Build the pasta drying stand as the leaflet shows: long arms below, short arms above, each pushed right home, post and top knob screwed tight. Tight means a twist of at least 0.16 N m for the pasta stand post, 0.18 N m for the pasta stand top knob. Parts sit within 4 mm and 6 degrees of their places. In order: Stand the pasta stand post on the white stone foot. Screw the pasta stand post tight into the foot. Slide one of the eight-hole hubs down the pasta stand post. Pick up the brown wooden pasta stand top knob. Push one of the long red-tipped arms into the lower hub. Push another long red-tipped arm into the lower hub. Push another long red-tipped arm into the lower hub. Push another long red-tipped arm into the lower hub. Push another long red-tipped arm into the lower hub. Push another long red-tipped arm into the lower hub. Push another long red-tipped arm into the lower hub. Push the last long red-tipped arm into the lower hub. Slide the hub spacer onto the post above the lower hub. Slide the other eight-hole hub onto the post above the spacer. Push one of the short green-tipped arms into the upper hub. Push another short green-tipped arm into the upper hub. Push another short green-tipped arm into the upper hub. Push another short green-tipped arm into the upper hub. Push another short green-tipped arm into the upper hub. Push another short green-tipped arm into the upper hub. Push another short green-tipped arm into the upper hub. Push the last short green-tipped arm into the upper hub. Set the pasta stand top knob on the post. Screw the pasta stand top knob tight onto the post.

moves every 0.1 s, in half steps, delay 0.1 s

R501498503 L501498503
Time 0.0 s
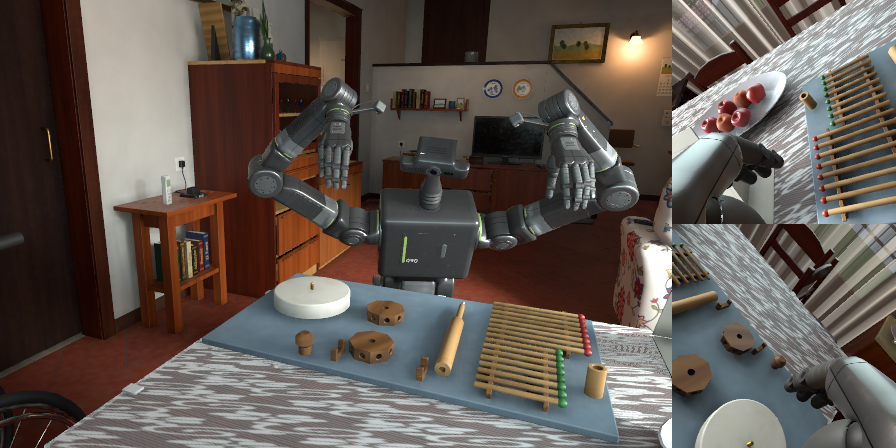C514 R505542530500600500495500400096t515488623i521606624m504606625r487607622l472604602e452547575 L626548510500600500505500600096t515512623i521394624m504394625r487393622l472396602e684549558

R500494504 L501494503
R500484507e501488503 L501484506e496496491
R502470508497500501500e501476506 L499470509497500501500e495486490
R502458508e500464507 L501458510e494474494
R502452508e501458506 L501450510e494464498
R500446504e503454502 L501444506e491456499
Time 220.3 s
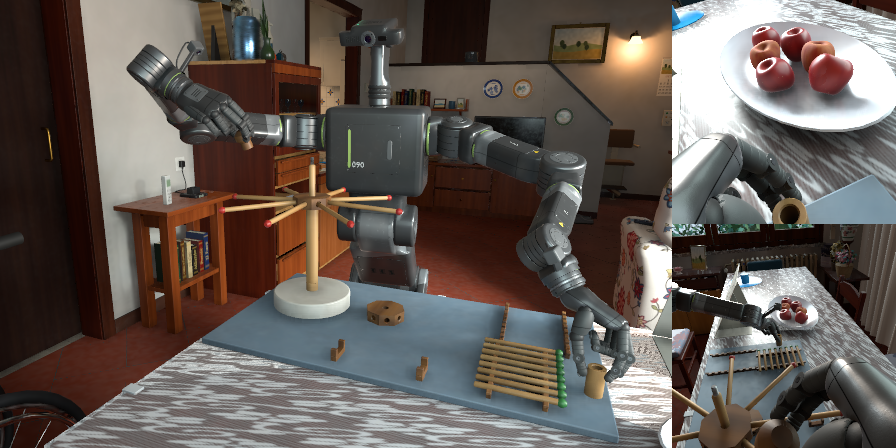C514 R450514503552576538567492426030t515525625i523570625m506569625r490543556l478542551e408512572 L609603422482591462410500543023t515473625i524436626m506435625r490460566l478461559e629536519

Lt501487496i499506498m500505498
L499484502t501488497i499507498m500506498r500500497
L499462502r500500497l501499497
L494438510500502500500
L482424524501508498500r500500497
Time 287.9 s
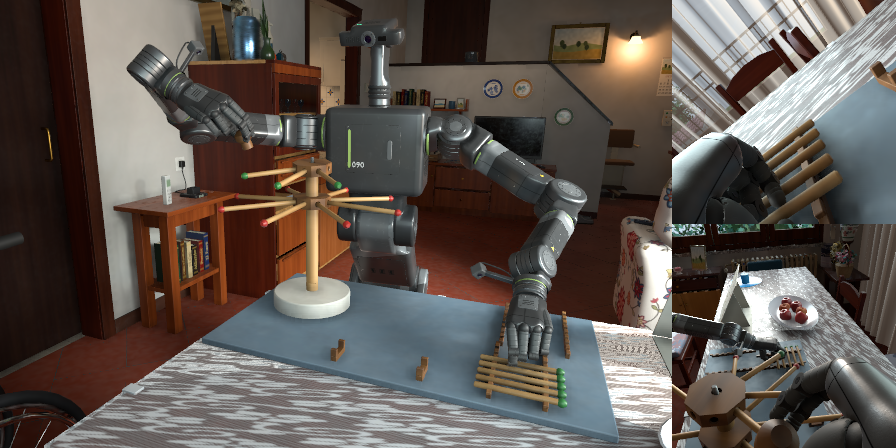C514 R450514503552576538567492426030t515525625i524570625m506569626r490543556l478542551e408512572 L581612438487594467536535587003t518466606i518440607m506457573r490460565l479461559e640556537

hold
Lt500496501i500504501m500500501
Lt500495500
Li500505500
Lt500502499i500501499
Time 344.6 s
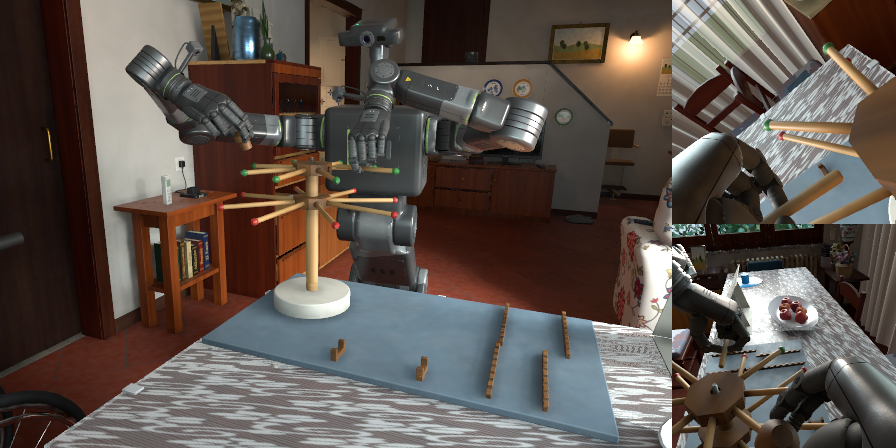C514 R450515503552576538567492426030t515525625i524570625m505570626r490543556l478542551e408512572 L513535499502600498537501593000t518464605i519444607m507455563r489457556l478458551e596507505

hold
hold
L502498501
hold
hold
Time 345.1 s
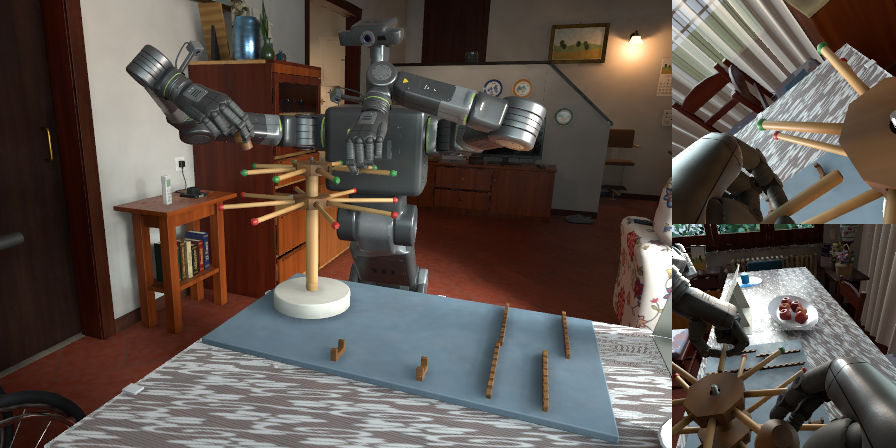C514 R450515503552576538567492426030t515525625i524570625m505570626r490543556l478542551e408512572 L513535499502600499537500593000t518464605i519444607m507455563r489457556l478458551e596507505

L504500500
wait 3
Ll501501501
hold
hold
Ll501501501
hold
Ll501501501
hold
hold
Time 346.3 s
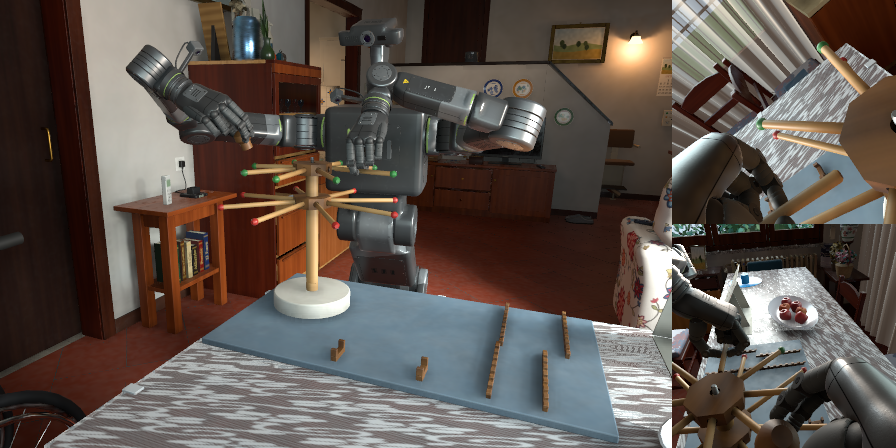C514 R450515503552576538567492426030t515525625i524570625m505570626r490543556l478542551e408512572 L513536499502600499537500593000t518464605i519444607m507455563r489457556l479460552e597507505

hold
L501498503499500497500
L495500504
L486500508
L478500512
L474498514
L473498516e471482501
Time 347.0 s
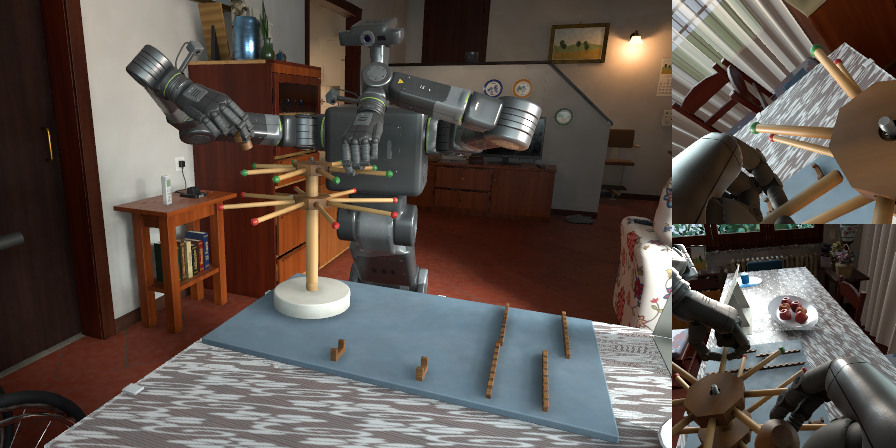C514 R450515503552576538567492426030t515525625i524570625m505570626r490543556l478542551e408512572 L510536500503600499537500593000t518464605i519444607m507455563r489457556l479460552e592507505

L473498516e472472503
L477498514e476474504
L487498506500502500500e489484502
L498496499500506500500e499496502
L502496497500510500500
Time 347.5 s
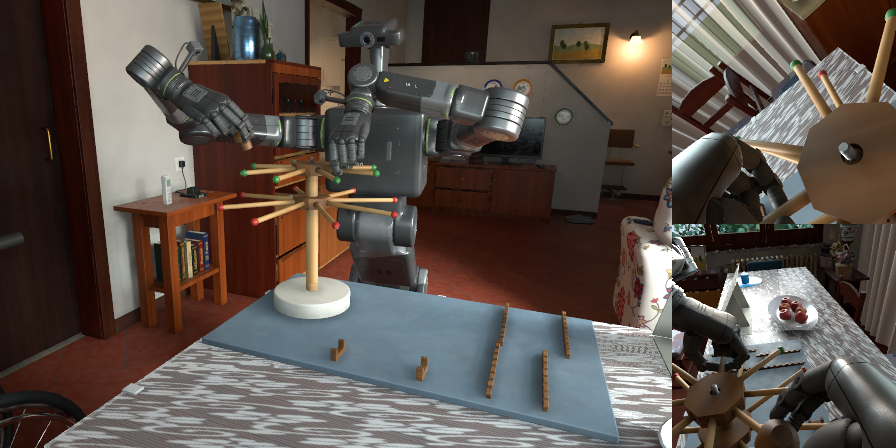C514 R450515503552576538567492426030t515525625i524570625m505570626r490543556l478542551e408512572 L504536503504600499538500593000t518464605i519444607m507455563r489457556l479460552e588502505

L500498496499510502500
L500500496499508502500
L499500497500506500500
hold
hold
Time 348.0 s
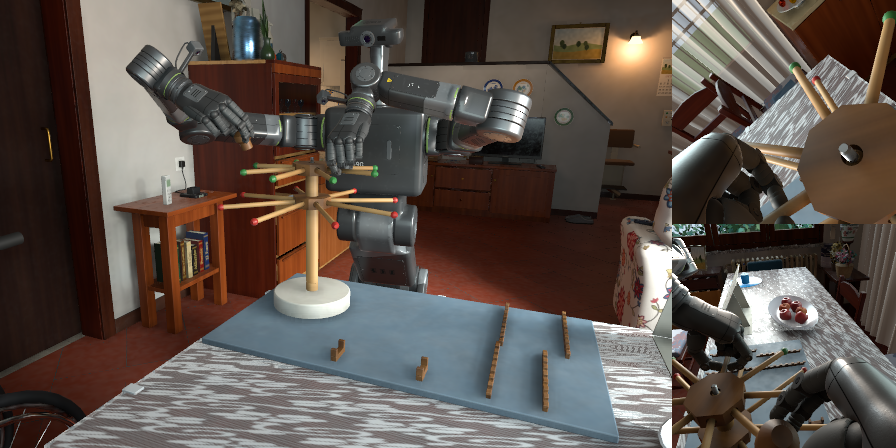C514 R450515503552576538567492426030t515525625i524570625m505570626r490543556l478542551e408512572 L504536501503600499544500590000t518464605i519444607m507455563r489457556l479460552e589503505

L503498502
hold
hold
Rt500511497i499494498m501494498
Lt501496498i501504498l500501501
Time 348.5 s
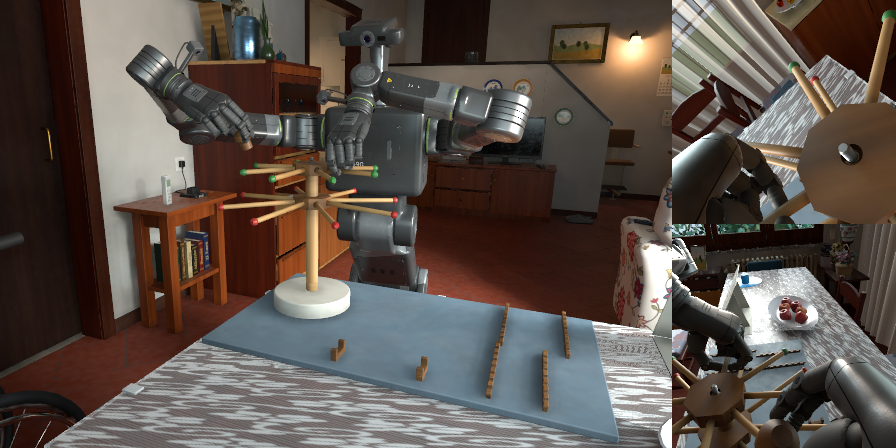C514 R450515503552576538567492426030t515525625i524570625m505570626r490543556l478542551e408512572 L504536501503600499544500590000t518464605i519444607m507455563r489457556l479460552e589503505

Lt500499499i500501499l500500501
Lt500501500i500499500l500499500
Lt500501500l500499500
Lt500502501i500498500
Lt500503502i500498500
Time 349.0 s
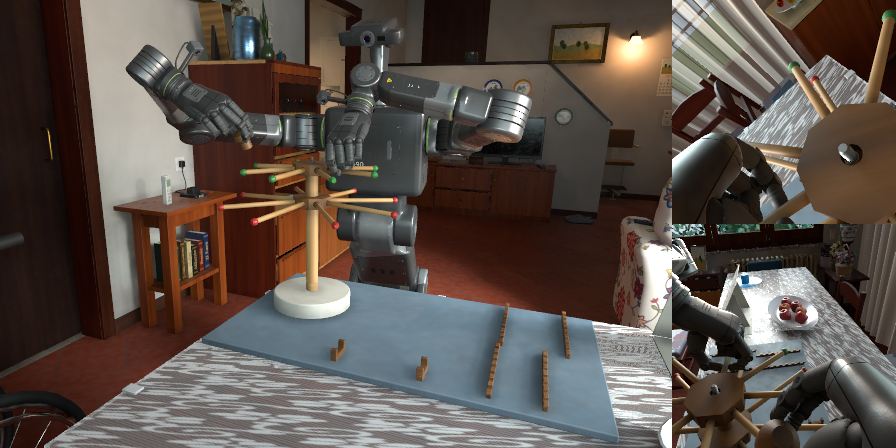C514 R450515503552576538567492426030t515525624i523569625m506569626r490543556l478542551e408512572 L504536501503600499544500590002t518465606i519442608m507455563r489456556l478460552e589503505

Lt500504501i499496500
Lt500502500m500501503r500501502l501500501
Lt500501499i499497500m500500506r500501504l501501504
Lm500502507r501502506l501501503
Rt502512498i499495499 Lm500500506r501503505
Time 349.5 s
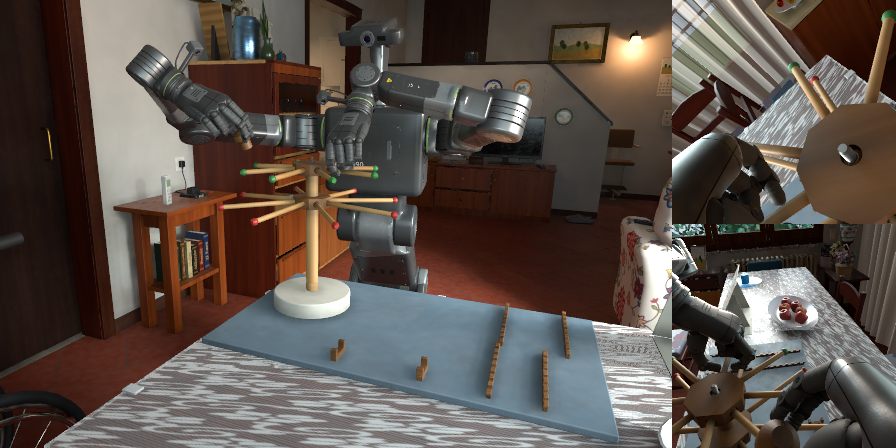C514 R450515503552576538567492426030t515525624i523569625m506569626r490543556l478542551e408512572 L504536501503600499544500590007t517469606i518437608m507456567r490457559l478461555e589503505

Lm500500505r500502504l501500502
R506496502 L503494502r500501503
R523488508496496502500 L503476502m499500502
R549480512490492505500 L507458497499504502500r500500502l500500502
R589484521483484513500 L534454477497518505500m500500501r500500502
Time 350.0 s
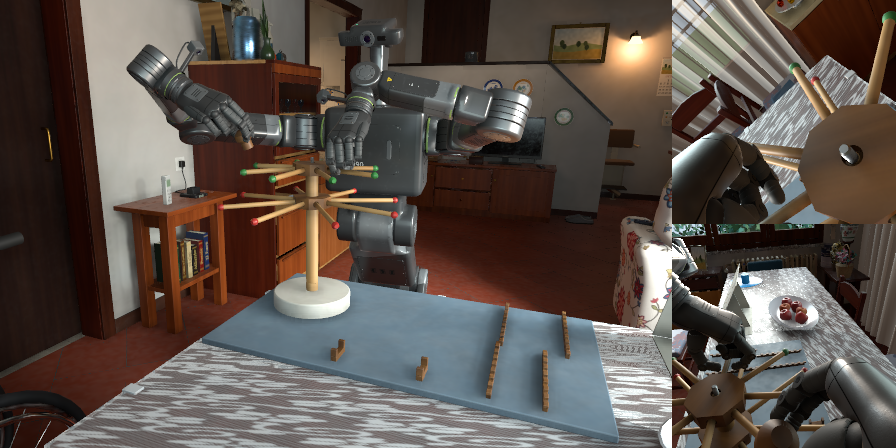C514 R452514504551577538568491427030t516525625i523569625m506569626r490543556l478542551e408512572 L504534501504600499544500590007t517469606i518437608m506457573r490460564l479461557e589502505

R621492525478478517500 L566460452496534510500l500500502
R644494523482474524500e527478465 L597468429492550516500
R643494517487474527500e543460451 L611472419487556525500e664560540
R611502511496482526500 L616470415480552532500
R576512511499488516500 L615468417476546534500
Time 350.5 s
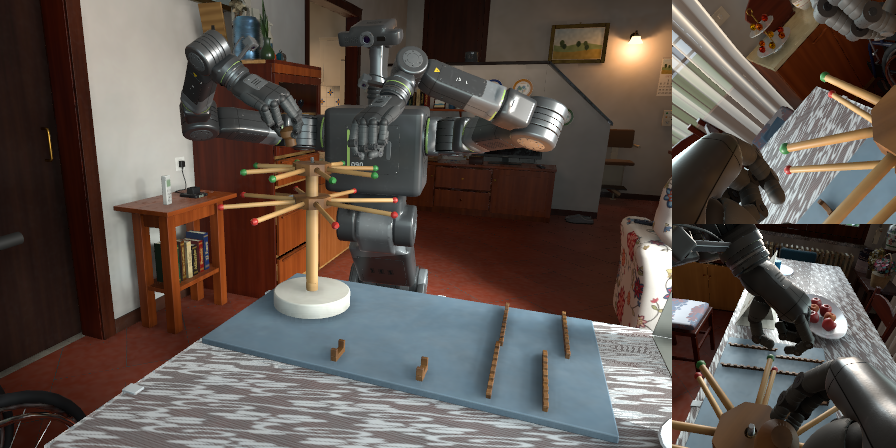C514 R481512508529589534582496443030t516525625i523569625m506569626r490543556l478542551e415506564 L522525487490599493571513569007t517469606i518437608m506457574r490460566l479461559e621512513

R536512506 L613474420472538532500
L608484424475528529500
L587494437481516519500
L565500454488508511500
L534500477
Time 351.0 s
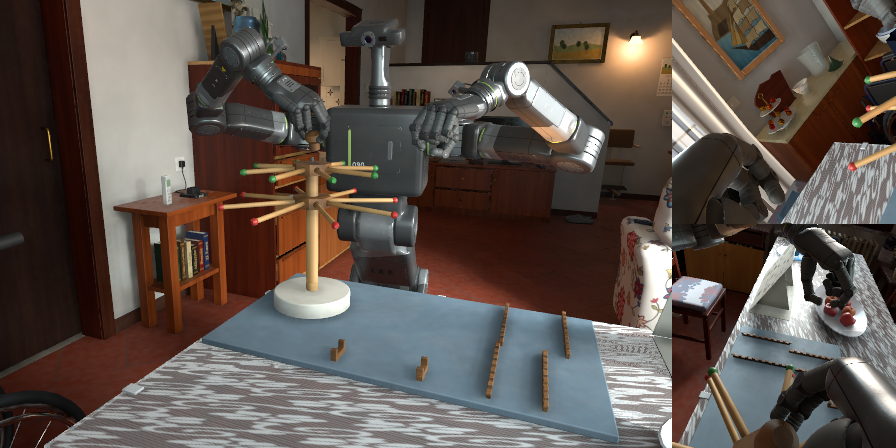C514 R488515509524590536584500445030t516525625i523569625m507569626r490543556l478542551e417505562 L546521468464591480579541545007t517469606i518437608m507457574r490460566l479461560e641523526

R498498503
hold
hold
hold
hold
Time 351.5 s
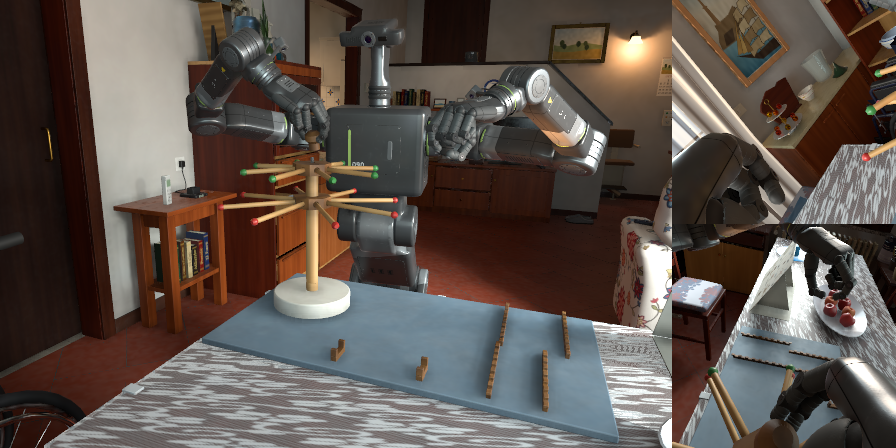C514 R488515509524590536584500445030t516525625i523569625m506569626r490543556l478542551e417506562 L549521466463591479579542544007t517469606i518437608m507457574r490460566l479461560e642523527

R498498503 L497496505
R497498505
hold
L498498503
hold
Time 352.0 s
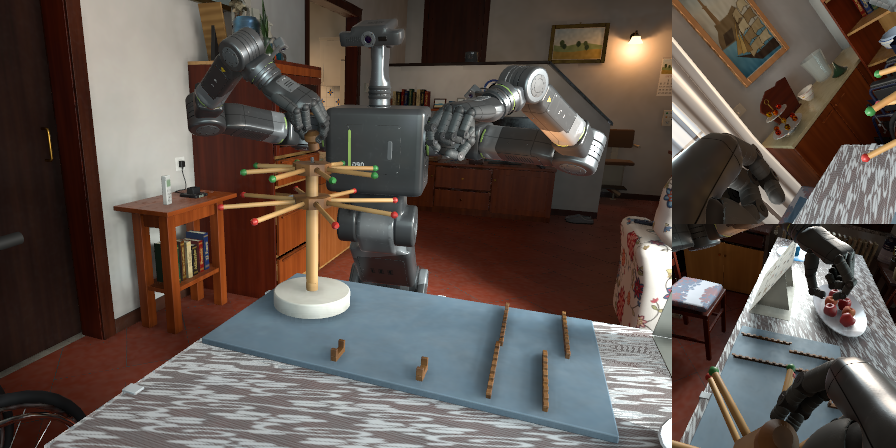C514 R487515509524590536584500445030t516525625i523569625m507569626r490543556l478542551e417506562 L549521466463591479579542544007t517469606i518437608m507457574r490460566l479461560e642523527

hold
R500502504492500505500
R500504507485500509500
R500506507479500510500t500512497i500495499
R500508507479500510500
R500512507483500508500
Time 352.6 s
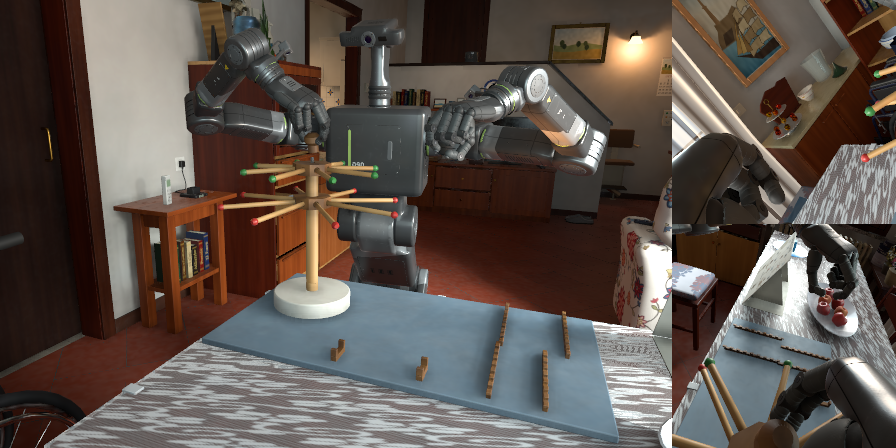C514 R487517510517596523584498445030t515525625i524569625m507569626r490543556l478542551e415505564 L549521466463591479579542544007t517469606i518437608m507457574r490460566l479461560e642523527

R498514506490500505500
R498516503496500502500
R499516502
R499510502500506500500
R500504504500512500500
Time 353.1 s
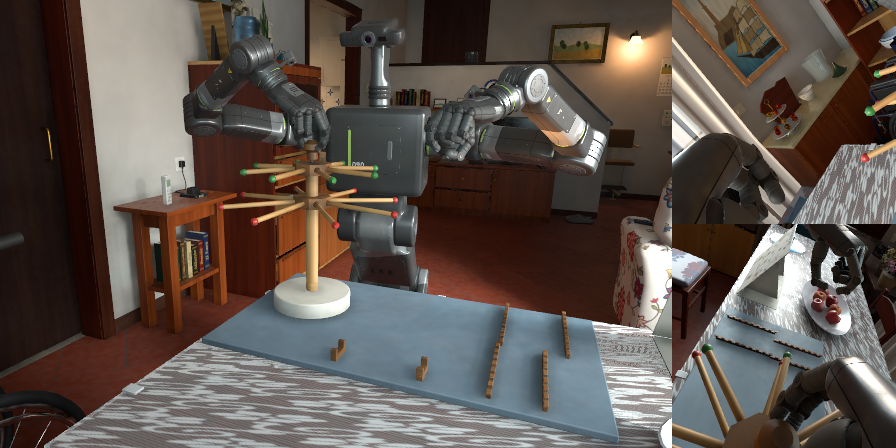C514 R487520510516597520582498443030t515525625i524569625m507569626r490543556l478542551e413507566 L549521466463591479579542544007t517469606i518437608m507457574r490460566l479461560e642523527

R498498506500524500500e487488520
R497498505500534500500
R497498505500550500500
R497498505500562500500
R498498506499566502500t503511498
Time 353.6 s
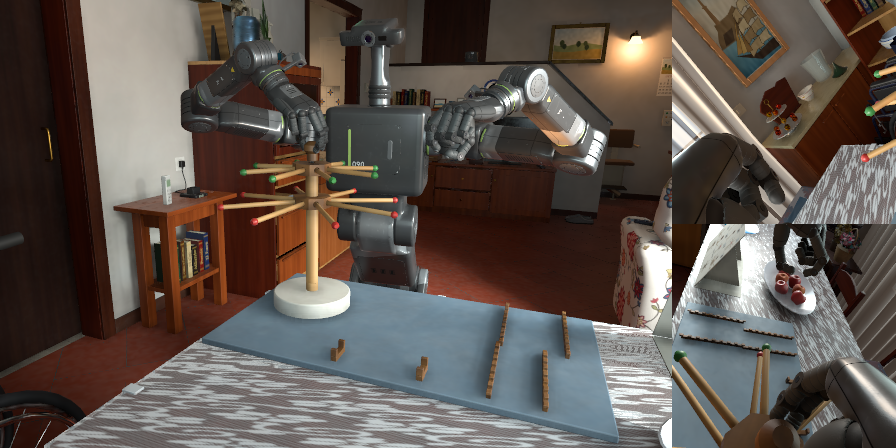C514 R487520510521597514560499420030t514525624i524570625m507570626r490543556l478542551e409503572 L549521466463591479579542544007t517469606i518437608m506457574r490460566l479461560e642523527

R498498506500568500500
R498498506498568499500e496464526
R498498506498564499500
R500498504500542500500
R501498503500520500500
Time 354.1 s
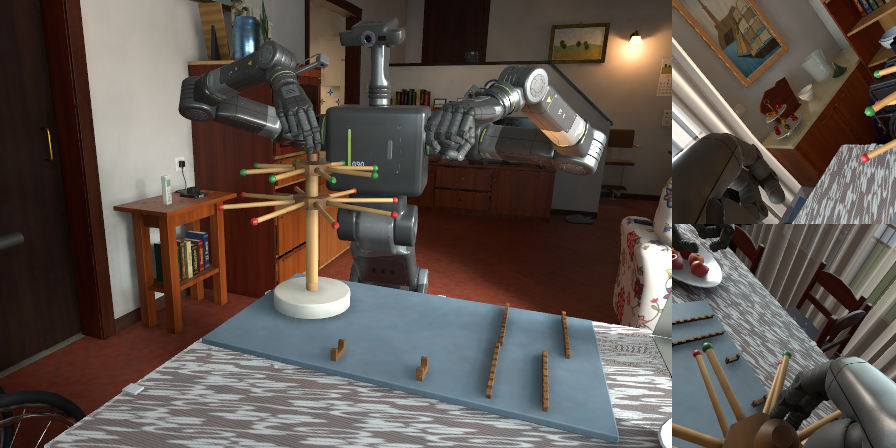C514 R487520510525597501514498401030t515525625i524570625m507570626r490543556l478542551e408496577 L549521466463591479579542544007t517469606i518437608m507457574r490460566l479461560e642523527

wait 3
Rt501506499i499497499m500497499
Rt499500500i500499500m500499500
Rt500499500i500501500m500501500
Rt500499500i500502500m500502500
Rt500498500i500503500m500503500
Rt500497500i500503500m500503500
Rt500492500i500507500m500506500r500498504l500499503
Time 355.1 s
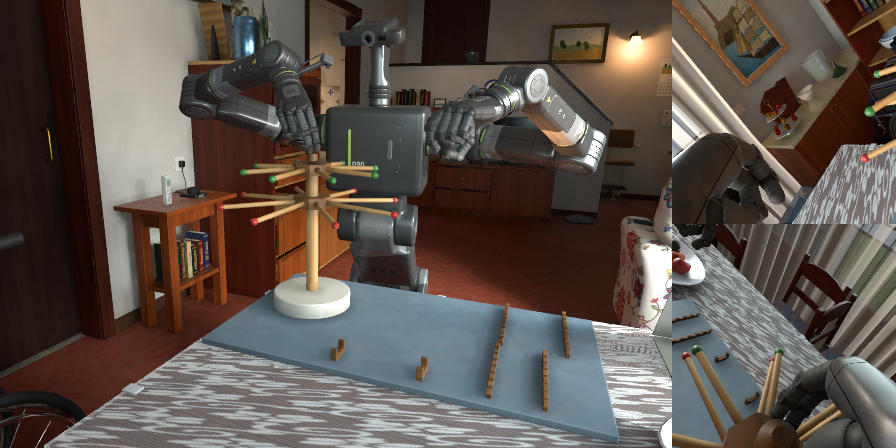C514 R487520510525597501512498401035t515522625i524572625m507572626r490543556l478542551e409495577 L549521466463591479579542544007t517469606i518437608m506457574r490460566l479461560e642523527

Ri500505500
Rt500496499r500498507l501498506
R498498503r500500504
Rr500500504l500500503
Rl500500502
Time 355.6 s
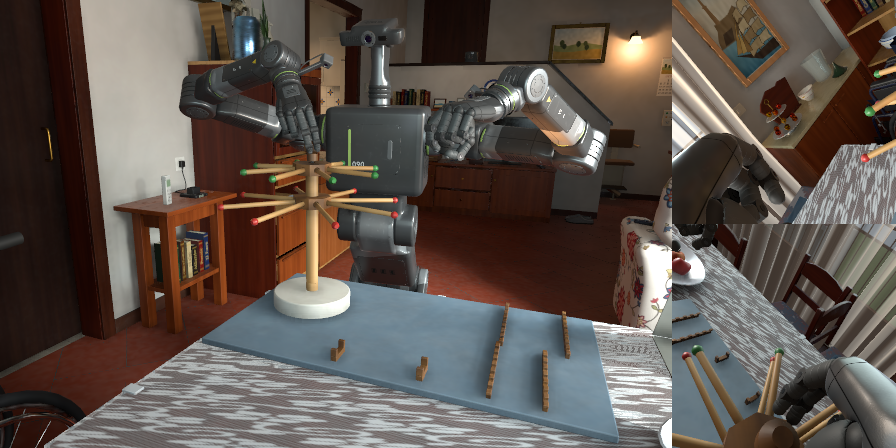C514 R487520510525597501512498401047t515516624i524578625m507578626r490541563l478540557e409495577 L549521466463591479579542544007t517469606i518437608m506457574r490460566l479461560e642523527

Rr500500502l500500502
hold
Rr500499501
Rr500499501
R501486503
R501466503
R501450503499494502500
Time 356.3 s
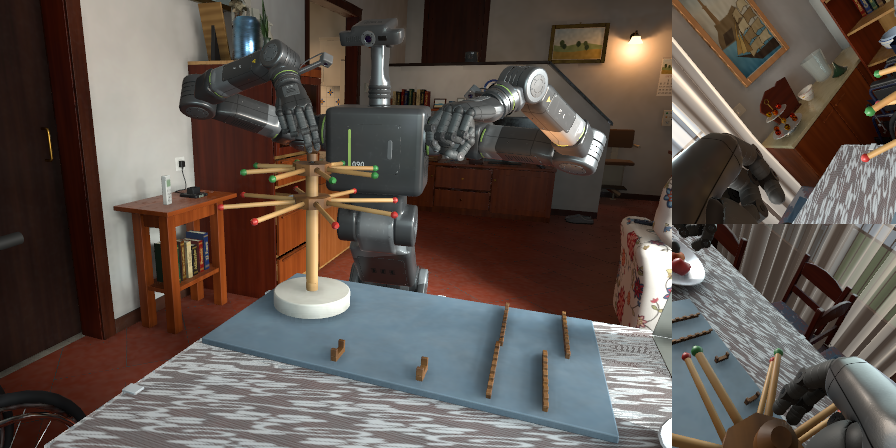C514 R487517510525597501512498401047t515516624i524578625m507578626r490540565l478539559e409494577 L549521466463591479579542544007t517469606i518437608m507457574r490460566l479461560e642523527

R501448503500482504500
R501462503497466508500e508494491
R501482503498448511500e507506485
R501496503496436514500e508512479
R502502501496432517500
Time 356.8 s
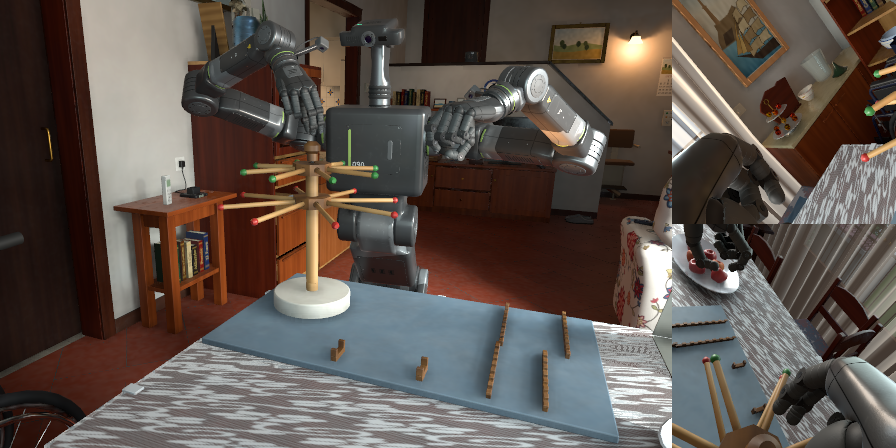C514 R487511510515599507548499412047t515516624i524578625m507578626r490540565l478539559e411494574 L549521466463591479579542544007t517469606i518437608m506457574r490460566l479461560e642523527

R503500502495434516500
R503500502498434515500
R503500502498432515500
R503500502496432517500
R504498505495432516500e535498460
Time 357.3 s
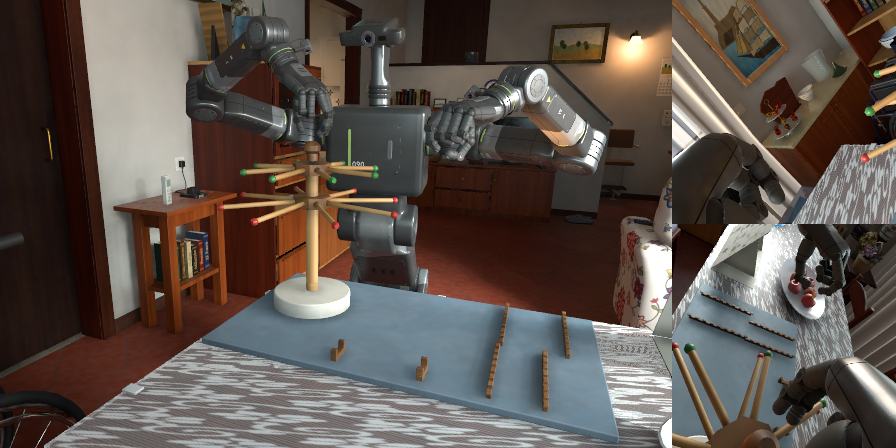C514 R488511510499600508584505447047t515516624i524578625m507578626r490540565l478539559e417497565 L549521466463591479579542544007t517469606i518437608m506457574r490460566l479461560e642523527

R504496505495432516500 Le502496501
R502496504496432517500
R502496504498432515500
R502498504499432516500
R501498503496432517500
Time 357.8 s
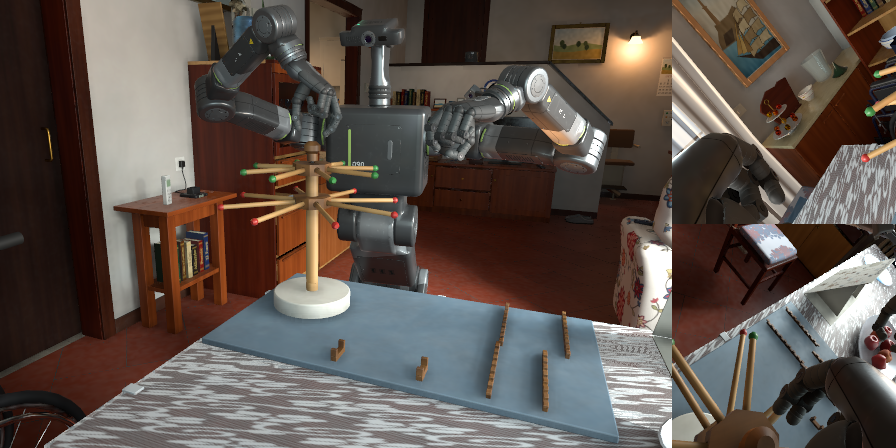C514 R488511510483599500599517501047t515516624i524578625m507578626r490540565l478539559e426496556 L549521466463591479579542544007t517469606i518437608m507457574r490460566l479461560e642522527

R501500503498438515500
R500506504497450512500e531486482
R498506506499466509500
hold
hold
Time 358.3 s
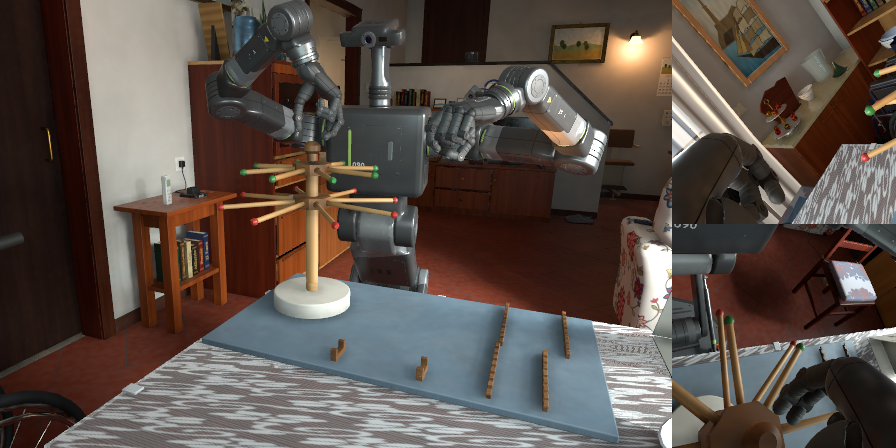C514 R488512510476597491590526536047t515516624i524578625m507578626r490540566l478539559e433494552 L549521466463591479579542544007t517469606i518437608m506457574r490460566l479461560e642522527

R499498502500500500500
hold
R499502502t500502500i500498500m500497499
R498518503t500503500i500499500
R496534502t501508500i500497500m499496499r500500498l501500498e485516505
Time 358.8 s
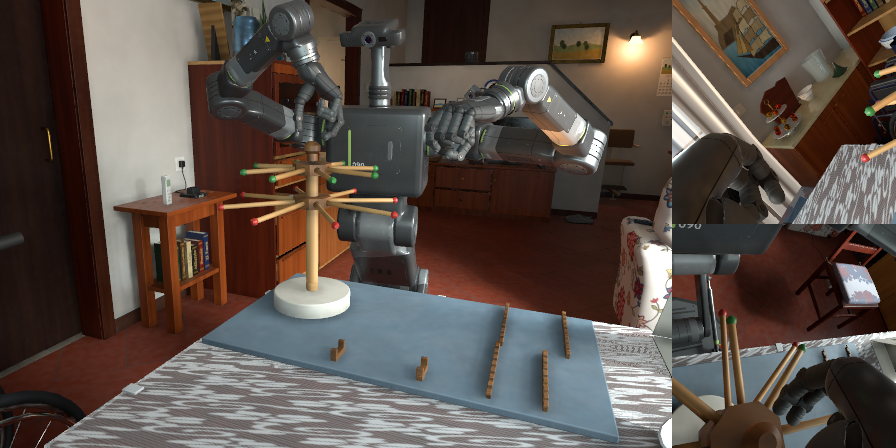C514 R488513510476597491590526536044t515517624i524577625m507576625r490540565l478539559e432495551 L549521466463591479579542544007t517469606i518437608m507457574r490460566l479461560e642522527

R496540502t500500501i500500501m499500500r500500501l501500500
R499534502498500499500t500503500i500497500m500498500r499500500
R501520503t500498500i500499500m500501501r500500501
Rl500500501
R498498503
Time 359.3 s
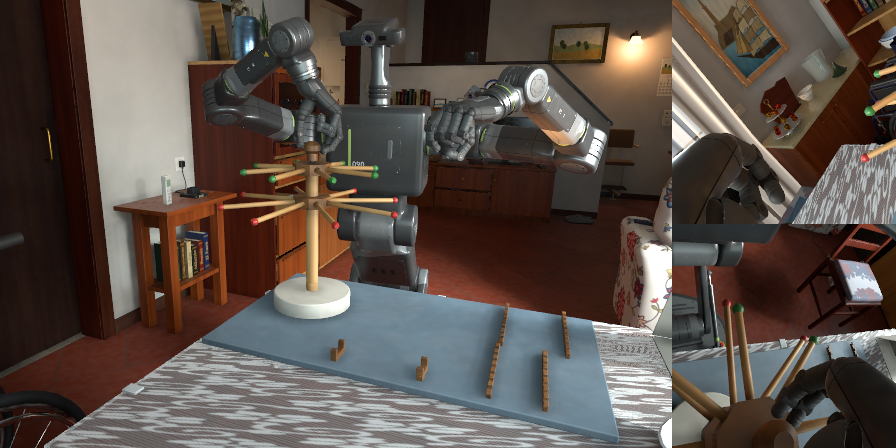C514 R488520510476597490590526536041t515519624i524575625m506575626r490540566l479539559e430498552 L549521466463591479579542544007t517469606i518437608m506457574r490460566l479461560e642522527

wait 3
Rt500502500i500497500m500497500
Rt500505500i500495500m500494500
R499498502500502500500i500495500
Rt500504500i500495500m500494500
R498500503500506500500t500501500i500499500m500498499
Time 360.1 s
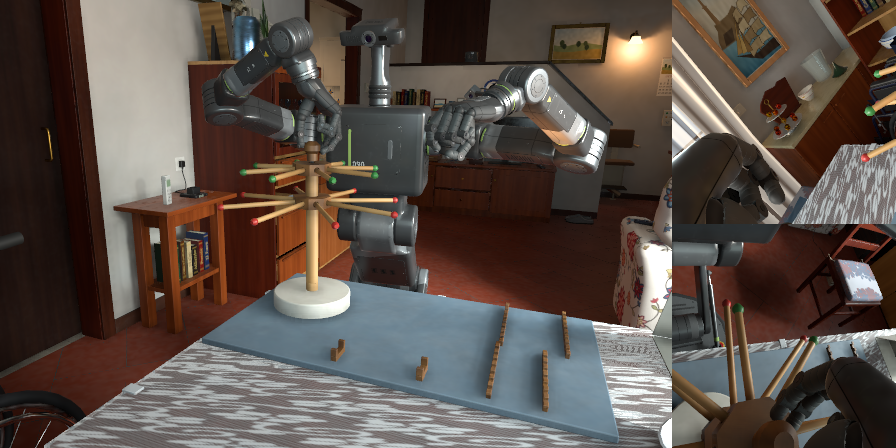C514 R488520510476597491590526535034t515522624i524571626m506571626r490540566l479539560e430498552 L549521466463591479579542544007t517469606i518437608m507457574r490460566l479461560e642522527

R498500503500512500500t500505499i499498499m500497498r500500499l500500499
R497498501500530500500t501510498i499496499m500495498r500500497l500500497
R498498499500552500500t501511498i499495499
R498498499500584500500t501511498i499494499m500494499r500500497l501500497e472482529
R498498499499608502500r500500497l501501498
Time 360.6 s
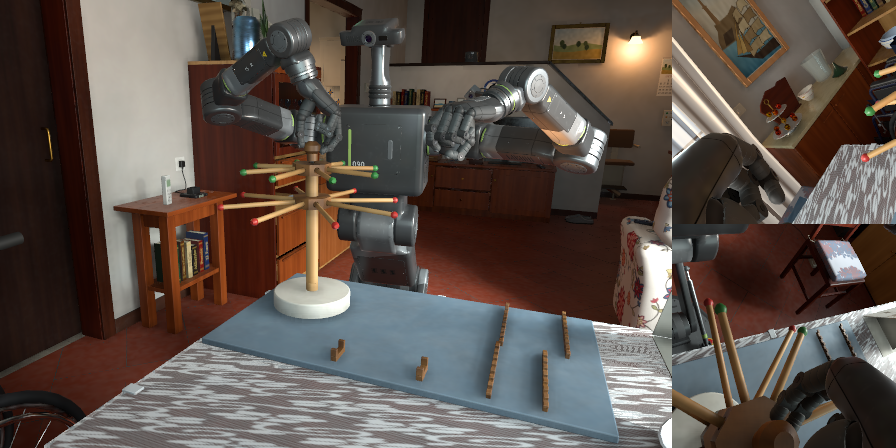C514 R488520510474597500597526504032t515523624i524570625m506570625r491540563l479539557e427497555 L549521466463591479579542544007t517469606i518437608m507457574r490460566l479461560e642522527

R497498498497622501500m500494498l501501498
R496498500498626499500r499500497l500500498e472464544
R494498498498628499500
R494498498500630500500t502511498r500501497l500500498
R494498501500628500500e508448524
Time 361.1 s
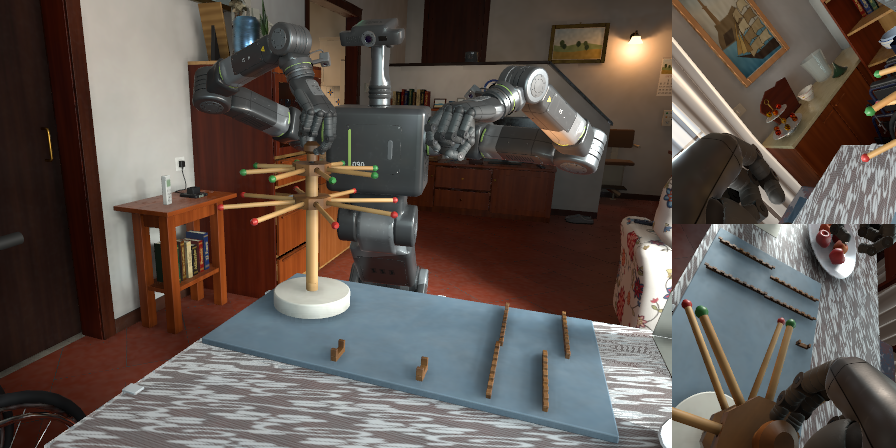C514 R488520510484596521559526424031t515523624i524570625m506570625r490540559l479540554e421488564 L549521466463591479579542544007t517469606i518437608m507457574r490460566l479461560e642522527

R493498503500626500500
R493498503500626500500r499501498l500501498
R493498503500626500500e539448501
R495498504499628502500
R494498506499630502500r500502499l500501499
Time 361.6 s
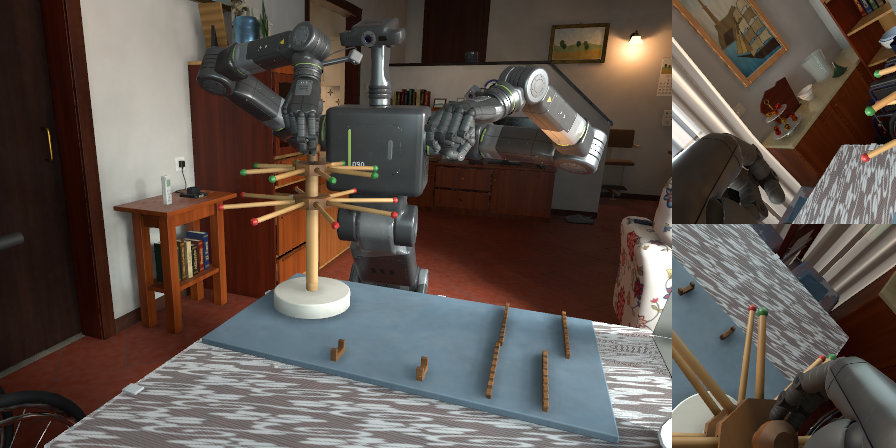C514 R487520510510596524463526411031t515523624i524570625m506570625r490542556l478541551e429475566 L549521466463591479579542544007t517469606i518437608m506457574r490460566l479461560e642522527

R496498507500628500500e556460486
R496498507500626500500e564450496
R497500508500626500500e574442502
R499500509500626500500e585436511
R499498509500628500500e580448508
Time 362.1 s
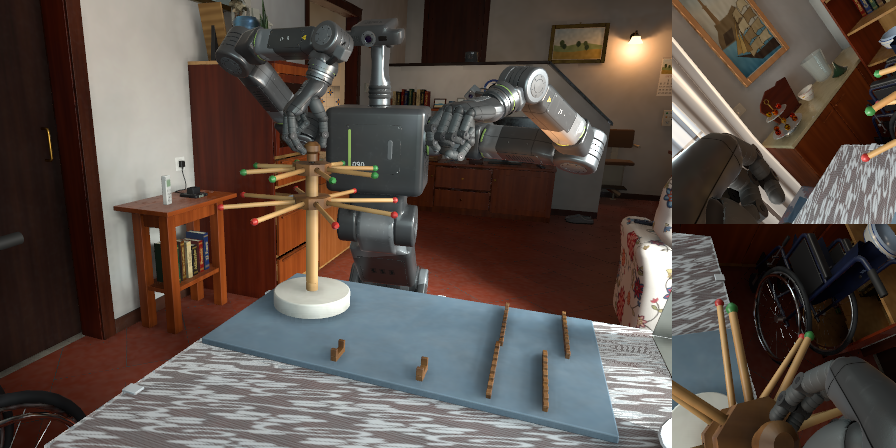C514 R487520510526597503404526490031t515523624i524570625m506569625r490543555l478542550e445463566 L549521466463591479579542544007t517469606i518437608m506457574r490460566l479461560e642522527

R500498507500618500500e562472499
R500498504500580500500
R498498503500536500500
hold
hold
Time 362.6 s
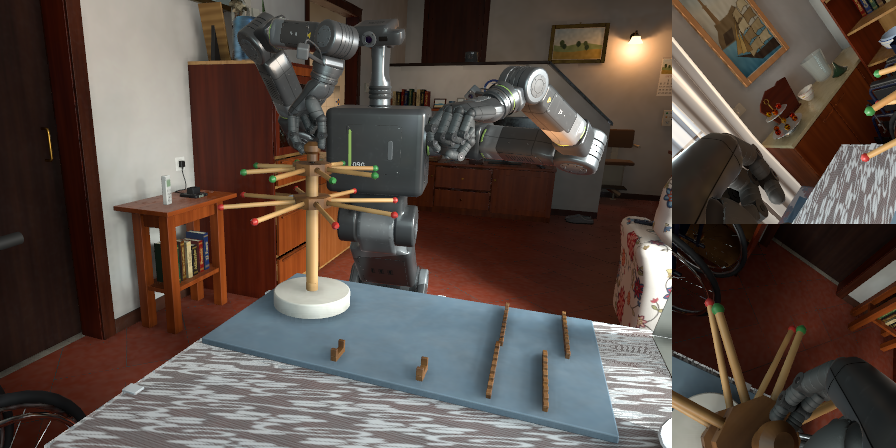C514 R487520510521597486419526553031t515523624i524570625m506569625r490543555l478542550e453459566 L549521466463591479579542544007t517469606i518437608m507457574r490460566l479461560e642522527

hold
Rt501506499i500497500m500497500
R499498502500498500500t499500500i500499500m500499500
R499498502500494500500t500499500i500501500m500501500
R499500502500488500500t500498500i500502500m500502500
R497500501498470499500t500498500i500503500m500502500
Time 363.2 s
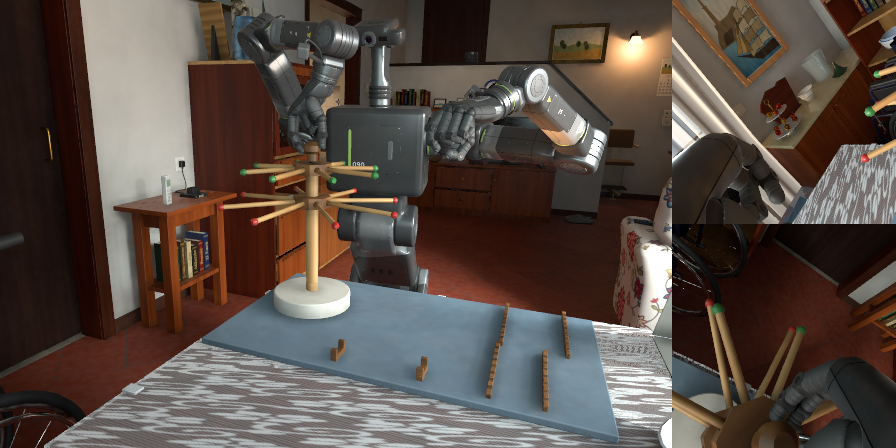C514 R488520510522597487417525550035t515521624i524571626m506571625r490543555l478542550e453459566 L549521466463591479579542544007t517469606i518437608m507457574r490460566l479461560e642522527

R497498501498448499500t500497500i500503500m500503500
R497498501500416500500
R498498499500390500500e460506515
R498498499500378500500r500499502l500499501
R498498499500374500500m500501500r500498506l501498505
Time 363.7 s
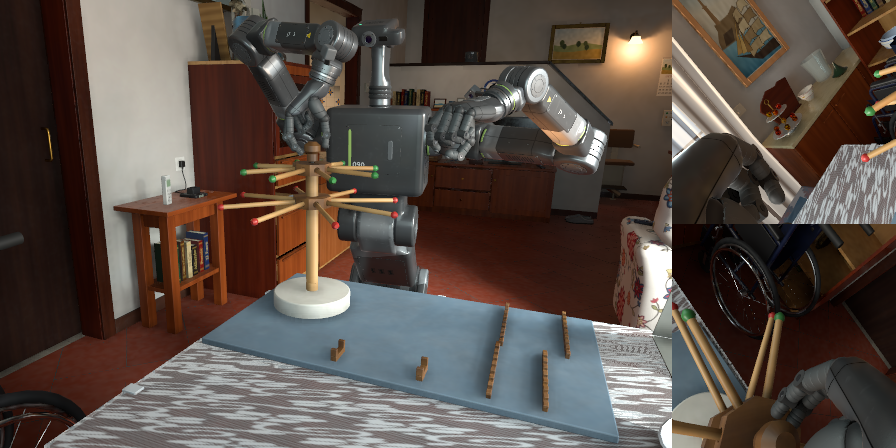C514 R488520510526597505405526483040t515519624i524574626m506574626r490543556l478542551e444461569 L549521466463591479579542544007t517469606i518437608m506457574r490460566l479461560e642522527

R501498498500374500500r500496506l501497505e437530514
R501498498500372500500r500498506l501499506
R503498499498372499500r500500504e439540511
R503498502498374499500r500501503l500500503
R503498502498372499500r500500502
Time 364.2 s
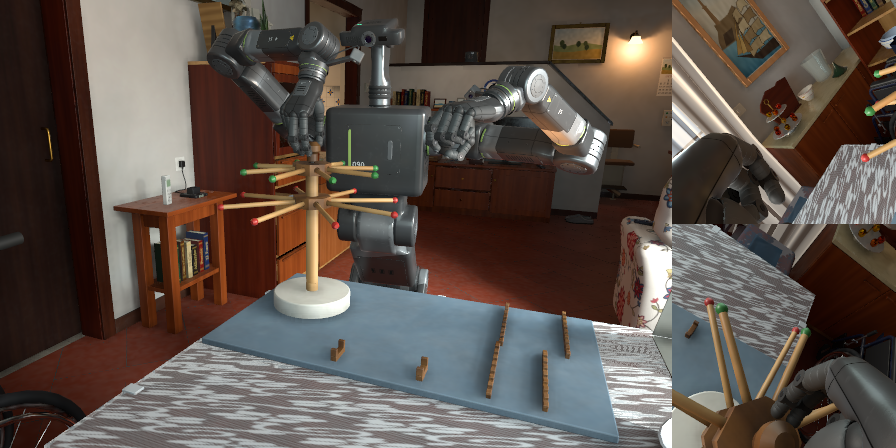C514 R488520510508596525469526409041t515519624i524574626m506575626r490540564l479539558e429470571 L549521466463591479579542544007t517469606i518437608m506457574r490460566l479461560e642522527

R503498502500372500500r500500502l500500501e456558491
R502500504500374500500
R504498505500374500500
R503498507498372499500e488554471
R501498506498372499500
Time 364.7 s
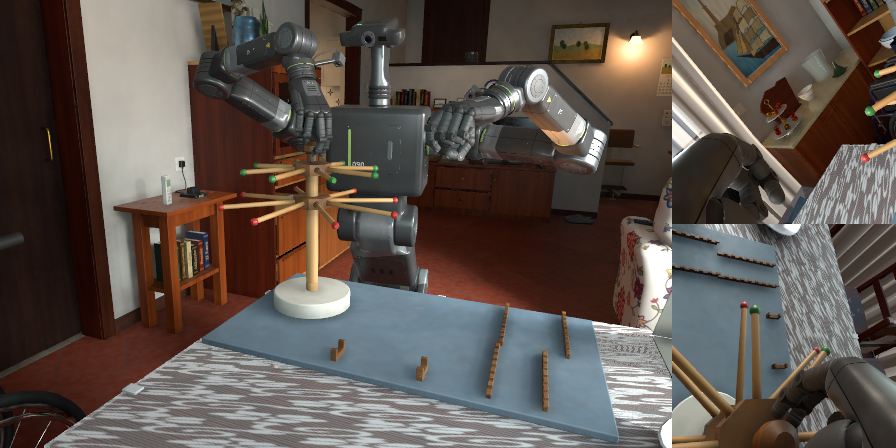C514 R488520510482596520565526429041t515519624i524574626m506575626r490540566l478539559e422484566 L549521466463591479579542544007t517469606i518437608m507457574r490460566l479461560e642522527

R500498507500372500500
R500500507500372500500e526540452
R500498507500370500500
R497498508500372500500e540522456
R497498508500374500500e547514456
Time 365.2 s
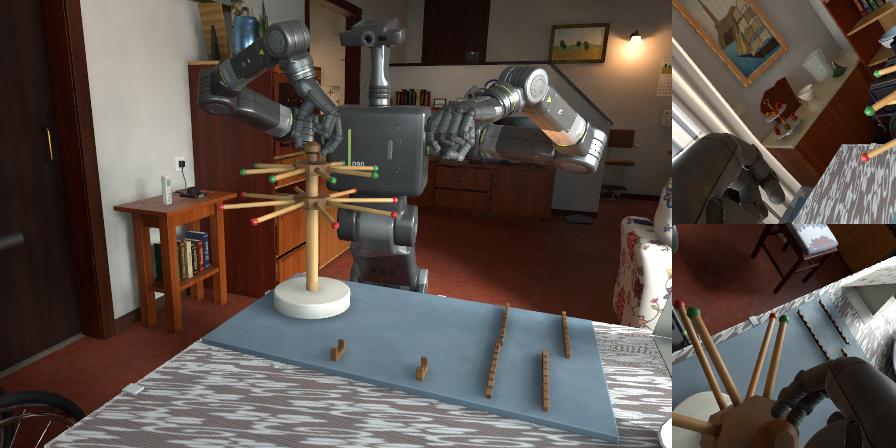C514 R488520510475597494594526523041t515519624i524574626m506575626r490540566l478539559e428493556 L549521466463591479579542544007t517469606i518437608m506457574r490460566l479461560e642522527

R496498510500372500500e548496466
R496500507500372500500e547466482
R494498506499374502500e546438498
R492496505499374502500e547426508
R494498506500380500500e545426515
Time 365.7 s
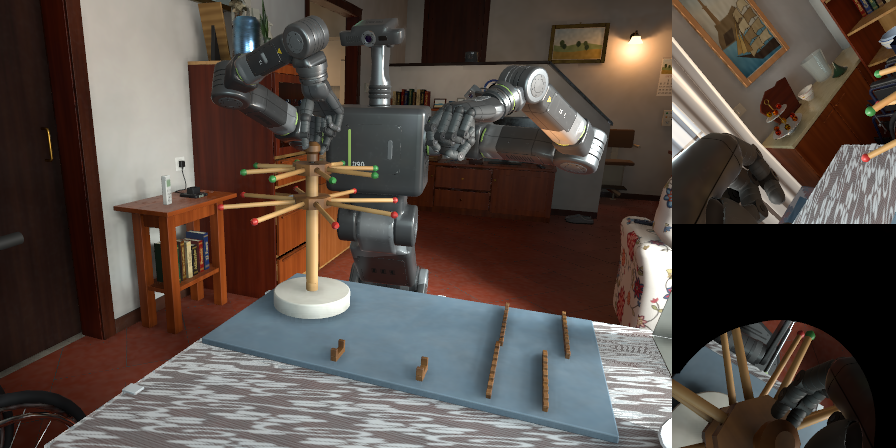C514 R488520510493596474525527593041t515519624i524574626m506575626r490540566l478539559e439485552 L549521466463591479579542544007t517469606i518437608m507457574r490460566l479461560e642522527

R496498502502420501500e532450513
hold
R497498501500494500500
hold
hold
